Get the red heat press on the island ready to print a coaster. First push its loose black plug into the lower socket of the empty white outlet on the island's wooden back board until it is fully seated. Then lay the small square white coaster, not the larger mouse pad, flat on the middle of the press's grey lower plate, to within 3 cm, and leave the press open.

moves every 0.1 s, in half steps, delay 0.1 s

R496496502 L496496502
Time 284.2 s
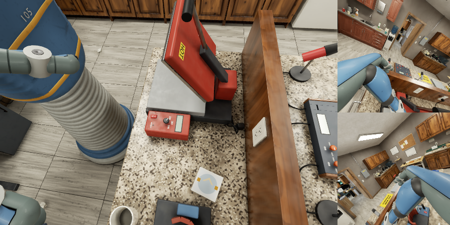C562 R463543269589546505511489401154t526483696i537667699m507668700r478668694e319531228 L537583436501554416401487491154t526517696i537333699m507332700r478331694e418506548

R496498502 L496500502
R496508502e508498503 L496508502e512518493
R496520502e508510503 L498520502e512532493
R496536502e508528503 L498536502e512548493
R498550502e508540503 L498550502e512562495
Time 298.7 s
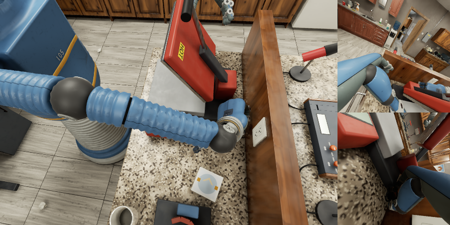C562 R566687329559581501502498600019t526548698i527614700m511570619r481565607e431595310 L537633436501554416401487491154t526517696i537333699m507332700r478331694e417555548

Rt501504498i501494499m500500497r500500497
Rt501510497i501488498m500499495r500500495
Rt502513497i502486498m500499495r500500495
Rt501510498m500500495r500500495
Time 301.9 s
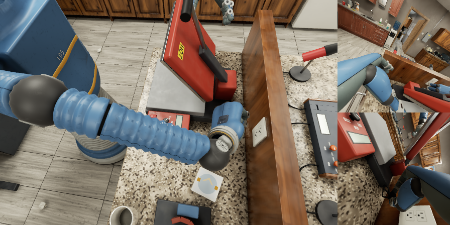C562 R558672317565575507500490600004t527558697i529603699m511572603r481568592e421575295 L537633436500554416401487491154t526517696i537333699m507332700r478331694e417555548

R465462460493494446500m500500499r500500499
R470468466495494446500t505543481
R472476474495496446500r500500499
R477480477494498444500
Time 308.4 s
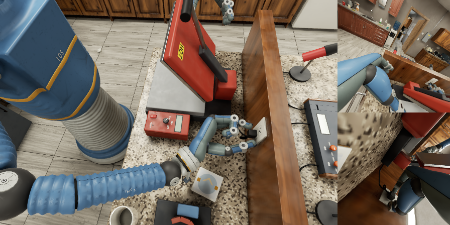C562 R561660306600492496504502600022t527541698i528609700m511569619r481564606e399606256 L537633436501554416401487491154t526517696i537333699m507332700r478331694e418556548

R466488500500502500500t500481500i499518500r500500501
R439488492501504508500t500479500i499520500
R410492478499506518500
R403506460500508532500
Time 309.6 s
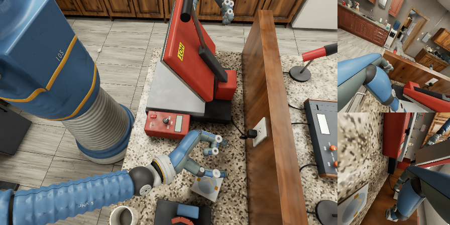C562 R535672287589542482519501598059t526517698i527632700m511570620r481564606e381581245 L537633436500554416401487491154t526517696i537333699m507332700r478331694e418556548

R456524445515528551500
R458522444515530549500
R458518444515530549500
R458518444515530549500
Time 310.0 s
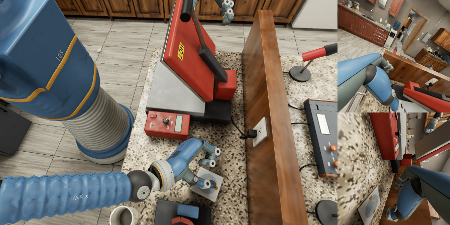C562 R528678279573564477531498595059t526517698i527632700m511570620r481564606e387564256 L537633436501554416401487491154t526517696i537333699m507332700r478331694e418556548

R458516444515530547500
R467510456512526539500
R478502469
hold
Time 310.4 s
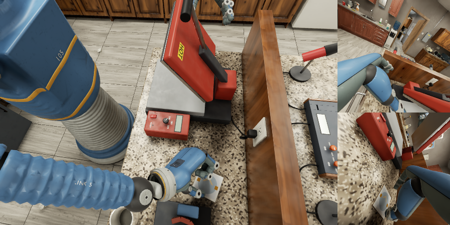C562 R522682272555579475543498590059t526517698i527632700m511570620r481564606e395553271 L537633436501554416401487491154t526517696i537333699m507332700r478331694e418556548

hold
hold
hold
hold
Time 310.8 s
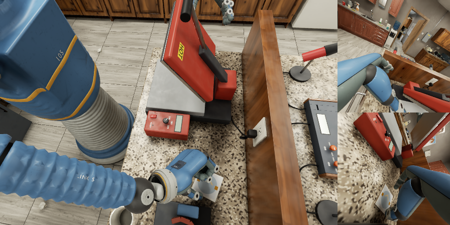C562 R521682271553581474545499589059t526517698i527632700m511570620r481564606e396552273 L537633436501554416401487491154t526517696i537333699m507332700r478331694e418556548

hold
hold
R500496502
R500496504
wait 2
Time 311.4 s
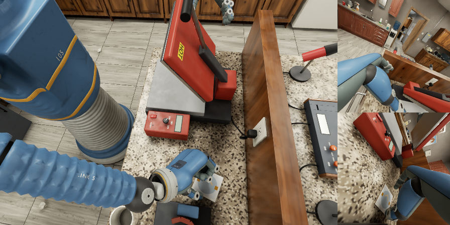C562 R522682271553581474545500589059t526517698i527632700m511570620r481564606e396551274 L537633436501554416401487491154t526517696i537333699m507332700r478331694e418556548

hold
hold
R504512496
R511526491500500502500e534542506
R513538489e536550504
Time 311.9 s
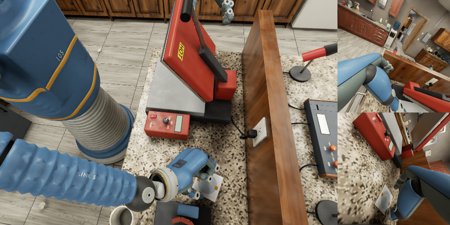C562 R522682272553581474545500589059t526517698i527632700m511570620r481564606e397553274 L537633436501554416401487491154t526517696i537333699m507332700r478331694e418556548

R511540491e534550502
R506532494e528542500
R502522498e522536499
R500512500e518528501
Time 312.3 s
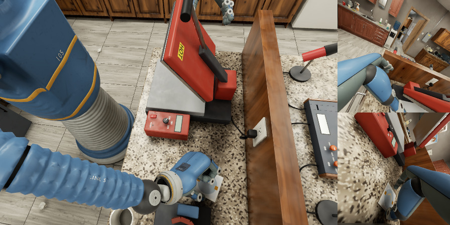C562 R524688270552582474545500589059t526517698i527632700m511570620r481564606e400557274 L537633436501554416401487491154t526517696i537333699m507332700r478331694e418556548

Re516522505
R496502500
Rt500507500i500496500
Rt500515500i500489500
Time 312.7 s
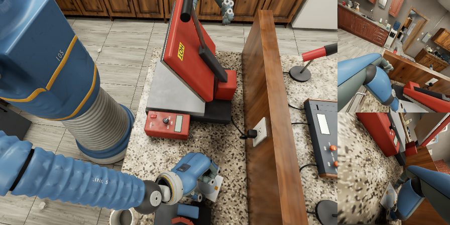C562 R524690270552581474545500589058t526517698i527632700m511570620r481564606e400559273 L537633436501554416401487491154t526517696i537333699m507332700r478331694e418556548

Ri500489500
Rt500511500i500503500
Rt500502500
Rt500500499i500494499m500500499r500500499
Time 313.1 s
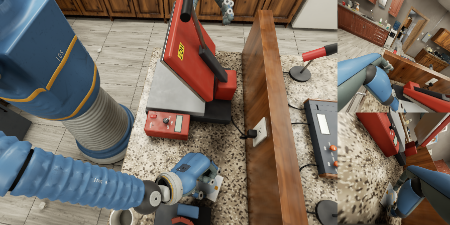C562 R524690270552581474545500589041t526530698i526624700m511570620r481564606e400559272 L537633436501554416401487491154t526517696i537333699m507332700r478331694e418556548

Rt501502499i501486499m500500495r500500496
Rt501507499i501483499m500499495r500500495
Rt501509499i501487499m500499495r500500495
R496490498t501510499m500500495r500500495
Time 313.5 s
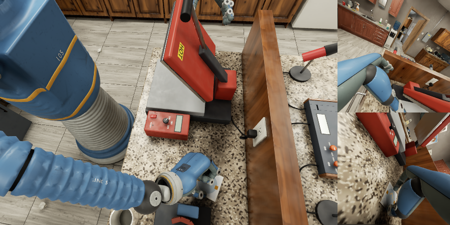C562 R524690270552581474545500589040t526529698i526621700m511569615r481565602e400559272 L537633436501554416401487491154t526517696i537333699m507332700r478331694e418556548

R498482498m500500495r500501495
R498466500m500500495r500501496
R498454500m500500495r500501496
R498446502m500500495r500501496
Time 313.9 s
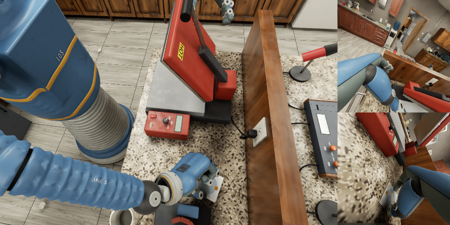C562 R524688270552581474545500589038t526530698i526618700m511569608r481566596e399556273 L537633436501554416401487491154t526517696i537333699m507332700r478331694e418556548

R498446500t500510499i501491499m500501496r500501496
R498460500t500508499i501492499m500501497r500502497
R498474500t500497501i500504501m500500515r500498514
Rt500500501i500502501m500500514r500498513
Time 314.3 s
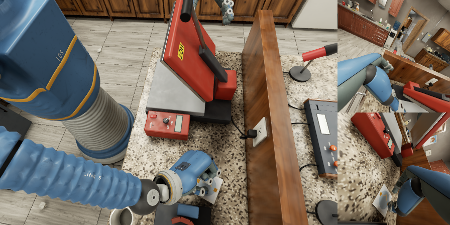C562 R524681270552581474545500589018t527544696i528605698m511570603r481567591e399553276 L537633436501554416401487491154t526517696i537333699m507332700r478331694e418556548

Rt500496501i499504501m500501512r500499511
Rt500502500i500496500m500501502r500500502
R496498500t500492500i499508500m500500502r500500502
R496502500t500484500i499516500
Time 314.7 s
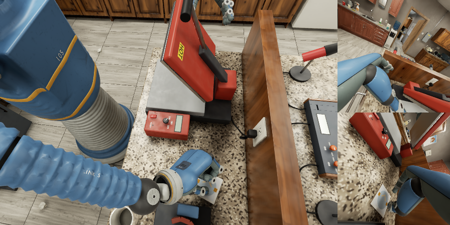C562 R524680270552581474545500589022t527541697i528608699m511570618r481565605e399552277 L537633436501554416401487491154t526517696i537333699m507332700r478331694e418556548

R496506498502502498500t500478500i499522500
R496510496i499515500
R496510494t500492500
R494510492502502498500
